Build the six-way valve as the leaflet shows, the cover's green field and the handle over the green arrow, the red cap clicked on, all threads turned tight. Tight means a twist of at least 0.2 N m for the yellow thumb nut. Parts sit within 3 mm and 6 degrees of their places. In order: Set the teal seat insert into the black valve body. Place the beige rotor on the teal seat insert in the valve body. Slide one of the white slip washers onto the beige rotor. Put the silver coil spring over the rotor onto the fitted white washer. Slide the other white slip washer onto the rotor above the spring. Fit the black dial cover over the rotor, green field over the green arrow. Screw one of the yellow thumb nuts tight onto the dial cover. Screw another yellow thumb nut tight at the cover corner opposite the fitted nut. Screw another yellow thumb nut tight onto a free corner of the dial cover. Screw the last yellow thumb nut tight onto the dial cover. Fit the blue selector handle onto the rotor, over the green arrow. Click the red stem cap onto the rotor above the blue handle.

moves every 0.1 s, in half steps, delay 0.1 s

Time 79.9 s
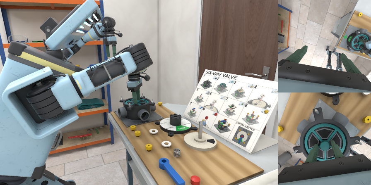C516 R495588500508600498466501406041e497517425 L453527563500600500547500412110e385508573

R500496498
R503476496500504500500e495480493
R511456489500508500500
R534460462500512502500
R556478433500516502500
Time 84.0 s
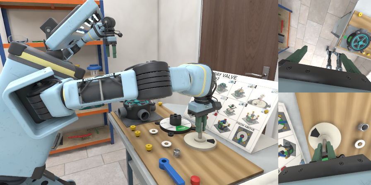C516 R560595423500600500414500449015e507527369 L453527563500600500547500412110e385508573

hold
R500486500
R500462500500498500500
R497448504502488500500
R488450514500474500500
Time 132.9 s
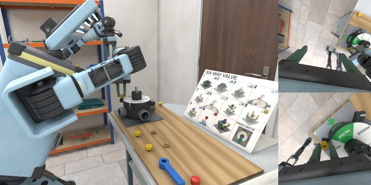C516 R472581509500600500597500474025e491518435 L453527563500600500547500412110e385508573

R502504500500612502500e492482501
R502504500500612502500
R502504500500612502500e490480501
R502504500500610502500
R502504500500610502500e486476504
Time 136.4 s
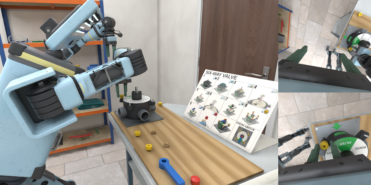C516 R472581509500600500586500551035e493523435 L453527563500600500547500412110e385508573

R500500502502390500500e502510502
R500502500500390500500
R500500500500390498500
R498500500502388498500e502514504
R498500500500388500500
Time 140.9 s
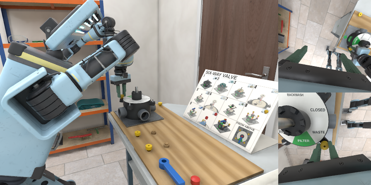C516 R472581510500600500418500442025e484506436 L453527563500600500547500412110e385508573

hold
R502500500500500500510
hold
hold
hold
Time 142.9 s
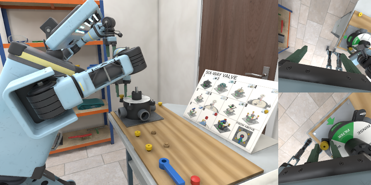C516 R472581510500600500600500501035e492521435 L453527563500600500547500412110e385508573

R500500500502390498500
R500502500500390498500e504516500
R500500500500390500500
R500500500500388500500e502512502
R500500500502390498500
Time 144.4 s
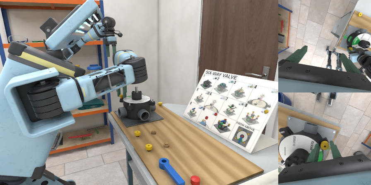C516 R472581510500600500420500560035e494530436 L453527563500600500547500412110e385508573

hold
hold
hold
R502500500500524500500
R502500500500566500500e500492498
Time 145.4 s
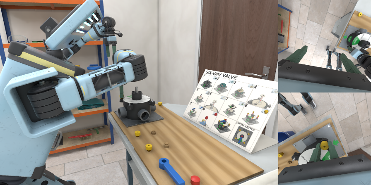C516 R472582510500600500498500600025e494528435 L453527563500600500547500412110e385508573

R500500500500602502500e498486498
R500500500500602502500
R500500500498602502500e496484498
R500500500498602502500
R500500500498602500500
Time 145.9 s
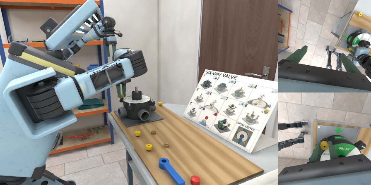C516 R472582509500600500586500551025e493523435 L453527563500600500547500412110e385508573

R500500500498602502500e494486503
R500500500500602502500
R500500500500602502500
R502500500500602502500e494482501
R502500500500602502500
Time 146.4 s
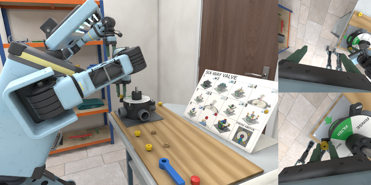C516 R472582509501600500591499458025e491519435 L453527563500600500547500412110e385508573

R502500500500602502500
R502500500500602502500e492482501
R502500500500602502500
R502500500500602502500e488478503
R502500500500602502500
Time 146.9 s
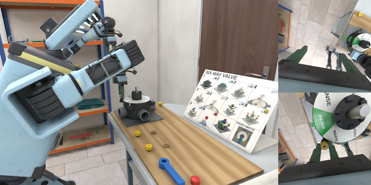C516 R472582509500600500517500401025e489513435 L453527563500600500547500412110e385508573

R502500500500602502500
R502500500500600500500e488478499
R502500500500602500500
R502500500500602500500e482474502
R502500500500578500500
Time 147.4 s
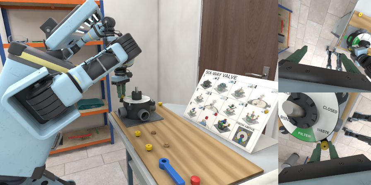C516 R472582510500600500428501430025e485507436 L453527563500600500547500412110e385508573

R502500500500538500500
hold
hold
R502500500500498500510
hold
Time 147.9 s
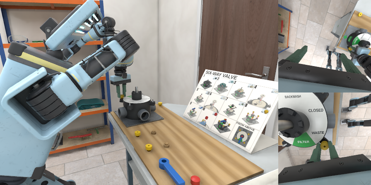C516 R472582510501600500418501443025e484506436 L453527563500600500547500412110e385508573

hold
hold
R498500500500492500500
R498500500500456500500
R500500500500416500500e512516499
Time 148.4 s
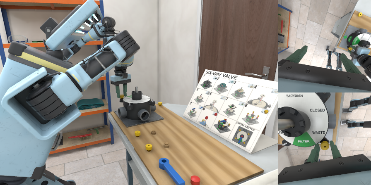C516 R472582510501600500422501438035e484506436 L453527563500600500547500412110e385508573

R500500500500398500500
R500500500500396500500
R500502500500396500500e514524498
R502500500500396498500
R500500500500394498500
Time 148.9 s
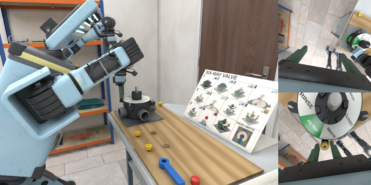C516 R472582510500600500506500400035e488513435 L453527563500600500547500412110e385508573

R500500500502394500500e510518499
R500500500500396500500
R500500500500396500500
R500502500500394500500e508520499
R500500500502394498500
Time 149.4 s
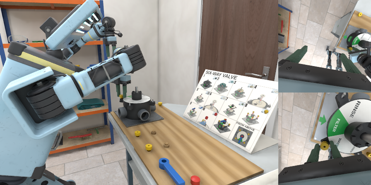C516 R472582510500600500592500460035e492520435 L453527563500600500547500412110e385508573

R500500500502396498500e504512502
R500500500500396500500
R500500500500396500500
R500502500500394500500e504514500
R500502500500394498500
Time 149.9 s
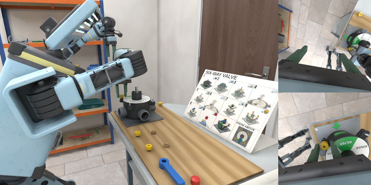C516 R472582509500600500583500556035e493524435 L453527563500600500547500412110e385508573

R500498500502396498500
R498500500502396500500e502510502
R500502500500394500500
R500500500500394498500
R500498500500402498500e502508500
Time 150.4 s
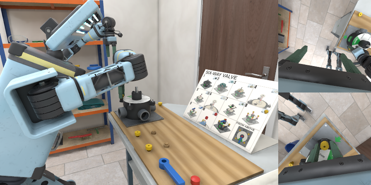C516 R472582510500600500508500600035e494527435 L453527563500600500547500412110e385508573

R500500500500440500500
R500500500500480500500
hold
R500500500500500500500
hold
R500500500500500500465
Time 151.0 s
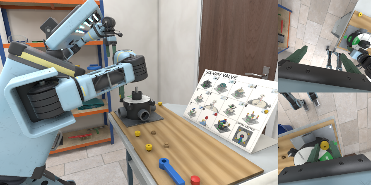C516 R472582509500600500471500596035e494528435 L453527563500600500547500412110e385508573

hold
hold
hold
R500500500500508500500
R500500500500544500500
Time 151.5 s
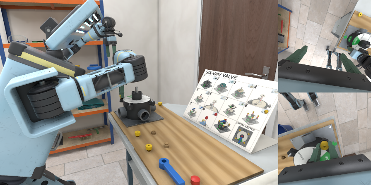C516 R472582510500600500472500596025e494528435 L453527563500600500547500412110e385508573

R500500500500582500500e500490498
R500500500500598502500
R500500500500602502500e498486496
R500500500500602502500
R500500500498604500500e496482497
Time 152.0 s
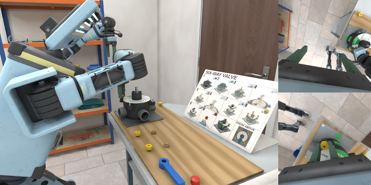C516 R472582509500600500557500582025e493525435 L453527563500600500547500412110e385508573

R500500500498602500500
R500500500500602502500
R500500500500602502500e496488502
R500500500498602502500
R500500502498604502500e494484499
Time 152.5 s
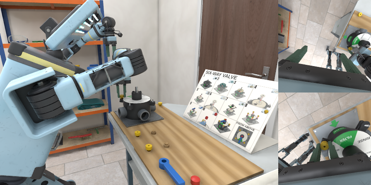C516 R472582509501600500600499499025e492521435 L453527562501600500547500412110e385508573

R500500502500604502500
R502500502500602502500e494482499
R502500502500602502500
R502500502500604502500
R502500502500604502500e492480499
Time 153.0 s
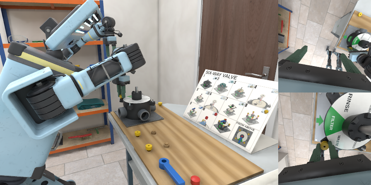C516 R472582509501600500555500416025e490517435 L453527563500600500547500412110e385508573

R502500502500602502500
R502500500500602500500e488474499
R502500500500604500500
R502500500500598500500
R502500500500562500500
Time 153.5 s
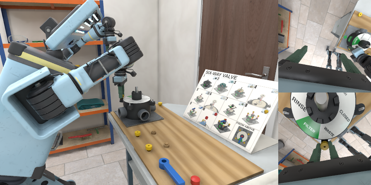C516 R472582510500600500472500404025e488512435 L453527563500600500547500412110e385508573

hold
hold
hold
R500500500500524500500
R500500500500544500500e490486503
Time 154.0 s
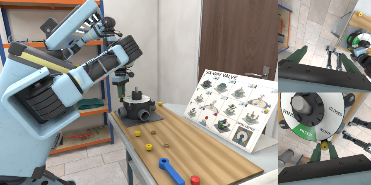C516 R472582509500600500450500414024e487510435 L453527563500600500547500412110e385508573

R500500502500534500500
hold
hold
R500500502500502500518
hold
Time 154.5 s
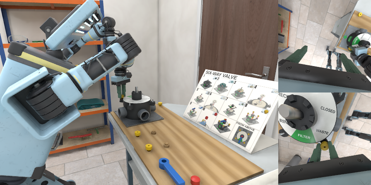C516 R472582509500600500438500421026e486509436 L453527562500600500547500412110e385508573

hold
hold
R500496498
R500478498500496500500
R501460492502490500500
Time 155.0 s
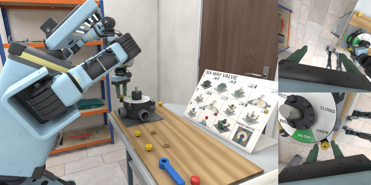C516 R472581509500600499438500422042e486509436 L453527563500600500547500412110e385508573

R510464467502478500500
R521478437500468500500
R527490422500464500500e537486427
R526498418500464500500e535490423
R526502416498462500500e535498421
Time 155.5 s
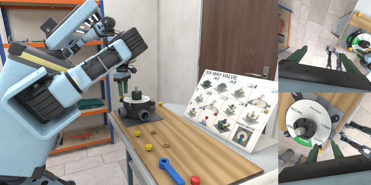C516 R477575493501600501463501407042e494504419 L453527563500600500547500412110e385508573

R526502416498462500500e533502419
R528500418500462500500e528504418
R526502418500464500500e524508416
R526506418498464500500e520514419
R525512420498464500500e517518421
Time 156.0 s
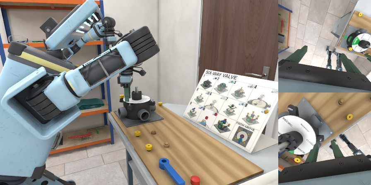C516 R484575473500600501495501400042e500505400 L453527563500600500547500412110e385508573

R523526425498462500500e517528425
R524538431500462500500e514532432
R524548435500464500500e510534436
R522554435500464498500
R520558435500464498500
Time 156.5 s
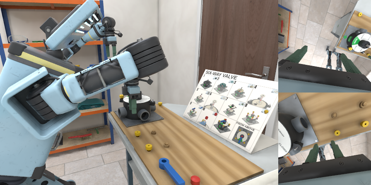C516 R491586451500600501534500406042e504515376 L453527563500600500547500412110e385508573

R521560437498464500500
R516558452498464500500
R511550471500470500500
R504530485500482500500
hold
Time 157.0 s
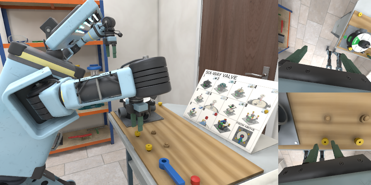C516 R494600440500600500558500419042e505524366 L453527563500600500547500412110e385508573

hold
hold
hold
R502512502e501496506
R502522502
R502524502
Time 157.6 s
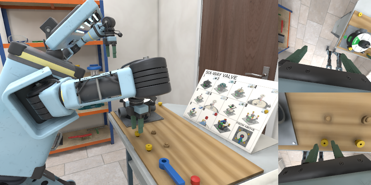C516 R494602440500600500559500419042e505525366 L453527563500600500547500412110e385508573

R500522502
R500516502
hold
hold
hold
R500500498500500500460
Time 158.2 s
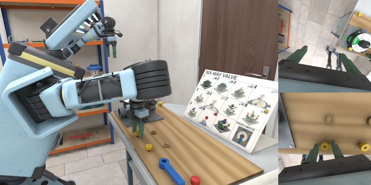C516 R495606440500600500559500419042e506526367 L453527563500600500547500412110e385508573

R500500500500500500460
R500500500500500500465
hold
R500486500
R500462500500498500500
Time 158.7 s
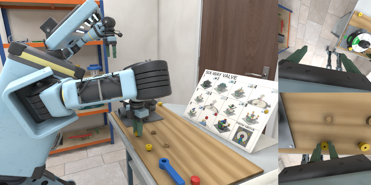C516 R494605440500600500559500419024e506526367 L453527563500600500547500412110e385508573

R503446508500488500500
R509446523500474500500
R517452540500466500500
R523458558500464500500e504476550
R526460565500462500500
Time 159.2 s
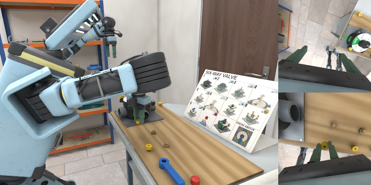C516 R498591448500600500576500435024e506520373 L453527563500600500547500412110e385508573

R528462565500462498500
R526464563502464498500
R526464563502464500500
R526466563500464500500
R528466563500464498500e495490561
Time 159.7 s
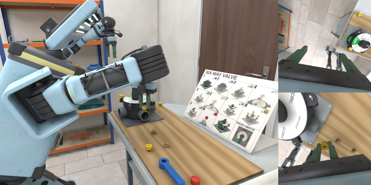C516 R505581466500600500594500466024e506518389 L453527563500600500547500412110e385508573

R528466565502462498500e492488565
R529466569502462500500
R529472569500464500500
R528482567500464498500
R525500557502464498500
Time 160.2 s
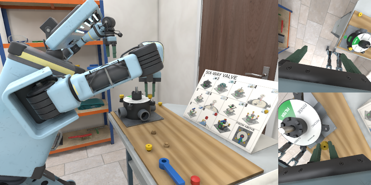C516 R513573483500600500600500497024e504517404 L453527563500600500547500412110e385508573

R520516546502466500500
R514520529502474500500
R505510511500488498500
R500502502
hold
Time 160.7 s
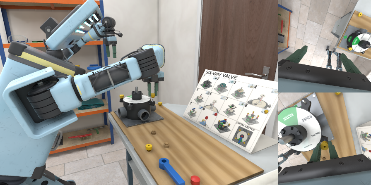C516 R516576491500600500598500519024e503521415 L453527563500600500547500412110e385508573

R500500500
R502504500
R500514500
R500518500
R500518500
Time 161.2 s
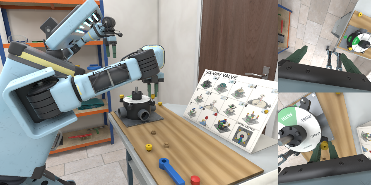C516 R516578491500600500598500519024e503522415 L453527563500600500547500412110e385508573

R500516500e500500498
R500518498
R502512500500524500500
R502506498500566500500
R502504498500594500500e498492502
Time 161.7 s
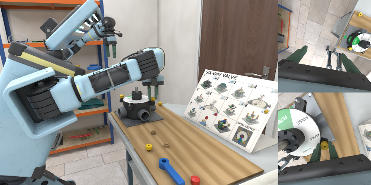C516 R516581492500600500600500505024e503523415 L453527563500600500547500412110e385508573

R502504498500604502500
R502504498500606502500e496486500
R500504498500608502500
R500504498500608502500
R500504498500606504500e494484503
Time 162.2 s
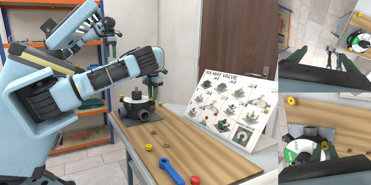C516 R516581491501600500560499420024e502520415 L453527563500600500547500412110e385508573

R500504498500606504500
R500504498500608502500
R500504500500606502500e494488503
R500504500500606502500
R500504500500606502500e492484503
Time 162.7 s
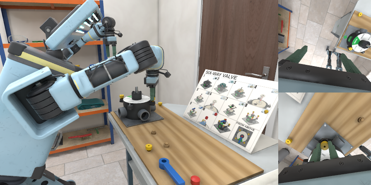C516 R516581491501600500465500406024e500516416 L453527563500600500547500412110e385508573

R500504500500606502500
R500504500500606502500e491482505
R500504500500606502500
R500504500500584502500
R500504500500540502500
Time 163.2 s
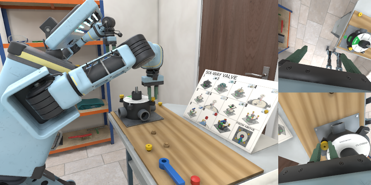C516 R516581491501600500403501476024e498511417 L453527563500600500547500412110e385508573

hold
hold
R500504500500500502511
hold
hold
